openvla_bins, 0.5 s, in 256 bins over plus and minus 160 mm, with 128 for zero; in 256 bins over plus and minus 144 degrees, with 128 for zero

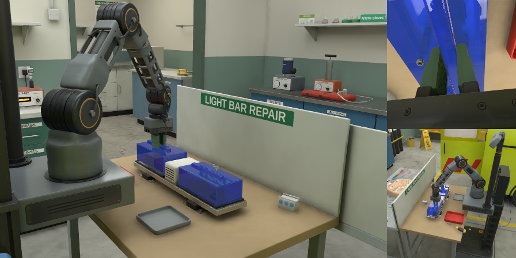R -129 57 1406, -2 97 24, -81 12 -57, 16. Base. Camera 513, 2 -97 -23

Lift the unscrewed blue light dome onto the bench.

129 97 121 128 128 128 27 128 128 128
